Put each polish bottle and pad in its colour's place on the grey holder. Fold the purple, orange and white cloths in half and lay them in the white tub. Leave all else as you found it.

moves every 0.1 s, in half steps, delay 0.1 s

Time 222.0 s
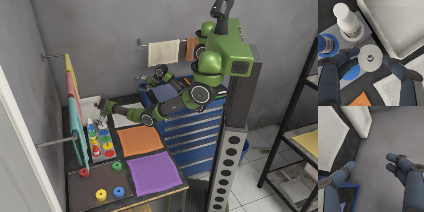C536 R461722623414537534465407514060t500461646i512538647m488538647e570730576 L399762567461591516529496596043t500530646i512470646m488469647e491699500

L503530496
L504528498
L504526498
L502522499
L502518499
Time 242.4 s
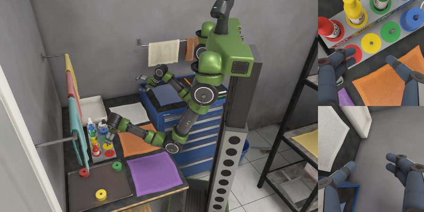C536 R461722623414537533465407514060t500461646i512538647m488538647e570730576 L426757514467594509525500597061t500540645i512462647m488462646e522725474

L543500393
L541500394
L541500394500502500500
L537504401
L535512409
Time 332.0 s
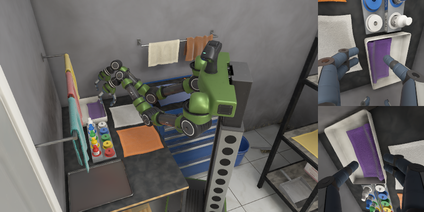C536 R391736628474597496595526515050t500466646i512533647m488533647e490734606 L407736585475597496404475485049t500534646i512467647m488467647e490726532

Re507480496 Le504480494
Re507478496 Le504478494
R503500496e509476496 Le504476494
Re511472495 Le505472493
Re511470495 Le504470491
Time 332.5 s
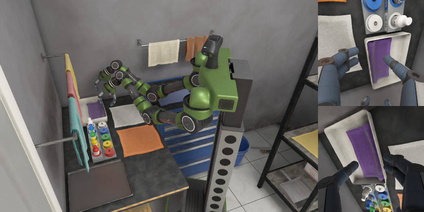C536 R391736628474597496595526515050t500466646i512533647m488533647e492730606 L407736585475597496404475485049t500534646i512467647m488467647e491722531

Re512468496 Le504468491
Re512466496 Le504468491
Re512464496 Le504464491
Re512462496 Le504462491
Re512460496 Le505460493
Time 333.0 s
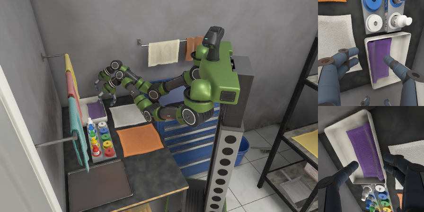C536 R391736627474597496595526515050t500466646i512533647m488533647e495724604 L407736585475597496404475485049t500534646i512467647m488467647e493716529

Re512460496 Le505458493
Re511458495 Le505458493
R502498499500500500500e509456496 Le505456493
Re509456496 Le504456494
Re507456496 Le504456494
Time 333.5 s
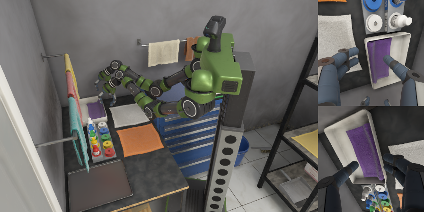C536 R391736627474597495595526515050t500466646i512533647m488533647e498716603 L407736585475597496404475485049t500534646i512467647m488467647e495708527

Re507458496 Le502456495
R503498496e507458496 Le502454495
Re507456496 Le501452497
R503496496e507454496 Le501450497
Re505454497 Le501450497
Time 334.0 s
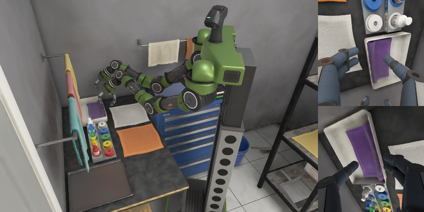C536 R391737628475597495595526515050t500466646i512533647m488533647e500708602 L407736585475597496404475485049t500534646i512467647m488467647e496700526

Re504458498 Le499454498
Re502464499 Le497460499
Re500470500 Le498466501
Re500474500 Le498470501
L503496496
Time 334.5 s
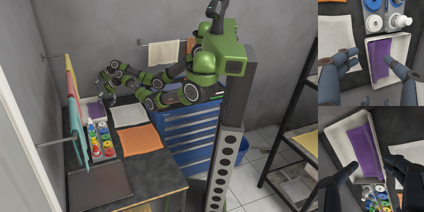C536 R391737628475597495595526515050t500466646i512533647m488533647e502700602 L407737585475597496404475485049t500534646i512467647m488467647e496691525

Re498480501 L503494496e496478502
R503496496
hold
hold
hold
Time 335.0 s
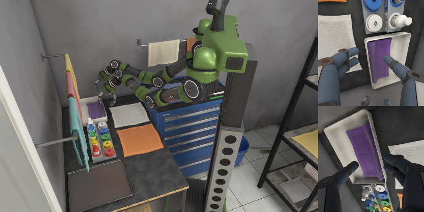C536 R391736627474597495595526515050t500466646i512533647m488533647e502698602 L407736585475597496404475485049t500534646i512467647m488467647e497688525

R511498490502500499500 L508500489
R520500481501498497500 L519502479502498499500
R532504466501496497500 L532506466501498497500
R543506456503494496500 L545506455502496495500
R554510443502492495500 L554510443502496495500
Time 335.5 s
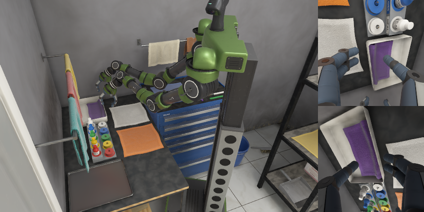C536 R394737624476597496595525516050t500466646i512533647m488533647e504700600 L410737581476597496404476484049t500534646i512467647m488467647e498692523

R565514434503492492500 L564514432501496493500
R574516425503490492500 L573518423501494493500
R581518417503490492500 L578518416502494490500
R585518415503488492500 L583520411502494490500
R586518412504488489500 L585520410502494490500
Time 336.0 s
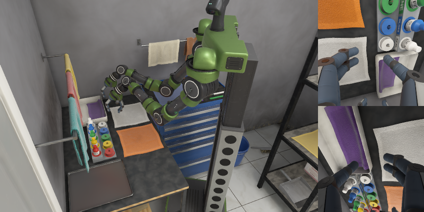C536 R408741610480598496595520523050t500466646i512533647m488533647e515710593 L424741567481598497404481480049t500534646i512467647m488467647e508707511

R586520412504488489500 L586520412502494490500
R586520412504488489500 L584520413502494490500
R584520413502488490500 L584520413502494490500
R584520413502488490500 L584522413500492491500
R584520413502488490500 L584522413500492491500
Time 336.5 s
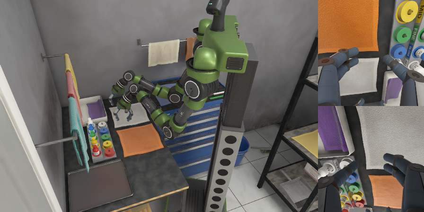C536 R426745592487599497594513532050t500466646i512533647m488533647e529719585 L442745549487599498404487476049t500534646i512467647m488467647e521719496

R586520412504490489500 L584522413502492490500
R583520416504490489500 L582520414502494490500
R582520418502490490500 L578520416502494490500
R576524424503490492500 L575524422500494491500
R570528429503490492500 L569528427500494491500
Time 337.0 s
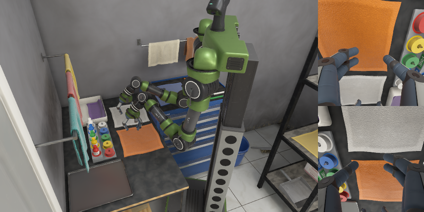C536 R443750574494600499592506539050t500466646i512533647m488533647e543724579 L459750530494600499405494471049t500534646i512467647m488467647e535725480

R561538438503492492500 L562538437501496493500
R554544446501494493500 L553544444501496493500
R546550454500496496500 L545550452502496495500
R540550460500496496500 L538550461
R531550469501496497500 L531550469501496497500
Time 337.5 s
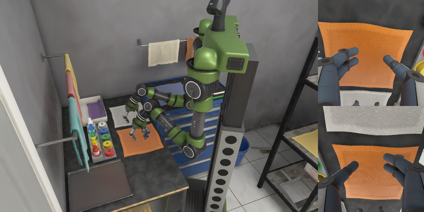C536 R455758562499600500590501544050t500466646i512533647m488533647e553726576 L471758518499600500405499467049t500534646i512467647m488467647e548726468

R523550475 L524550477
R514548484 L514548484
R511544490 L509544491
R505538497 L506538495
R504532498 L504532498
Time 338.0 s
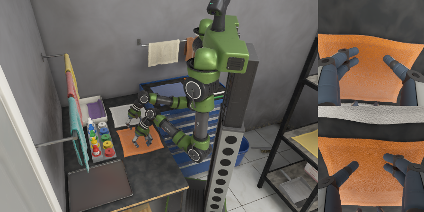C536 R459768558500600501589500545050t500466646i512533647m488533647e559726576 L474769514500600500406500466049t500534646i512467647m488467647e554726462

R504524500 L502524499500500500500
R502518499 L502518499
R503514501 L502514499
R502510499 L503510501
R502506499 L503508501
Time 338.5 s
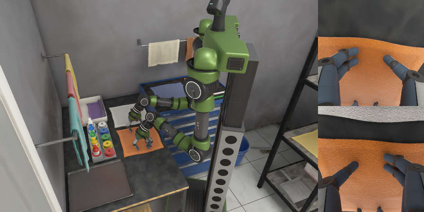C536 R459773557500600501589500545050t500466646i512533647m488533647e560726577 L475774514500600500406500466049t500534646i512467647m488467647e555726462

R502506499 L503506501
L502506499
R503504501
R503504501 L502504499m500499500
L502506499
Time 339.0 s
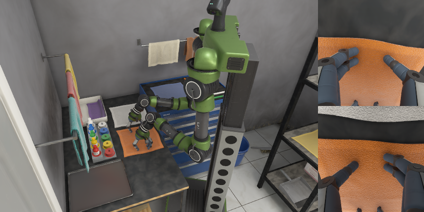C536 R459775557500600501589500545050t500466646i512533647m488533647e560726577 L475775514500600500406500466050t500534646i512467647m488468647e555726461

Lt500500499i500499499
hold
Ri500501500 Li500499500
hold
Rt500501500
hold
Rt500504499i500498500m500497500 Lt500497500i500502500m500503500
Rt500510498i500493499m500492499 Lt500488498i500509499m500509499
Rt500517496i500488498m500487498 Lt500480495i500515497m500516497
R500502500t500516496i500487497m500487497 Lt500480494i500517497m500518496
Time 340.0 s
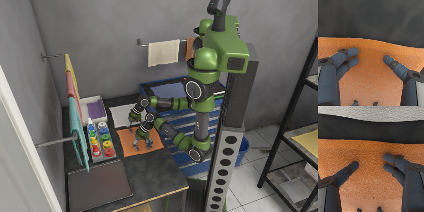C536 R459775557500600501589500545046t500468645i512532646m488532647e560726577 L475775514500600500406500466046t500531645i512468646m488468646e555726462

Rt500510498i500489498m500490498 Lt500488497m500514497
Rt500503501i500494500 Lt500497501i500507500m500507500
Rt500499502i500498501m500498501 Lt500515505i500491503m500489503
R502500499t500497502i500500501 Lt500515505i500489504m500487504
Rt500494501i500503501m500502501 Li500487503m500485503
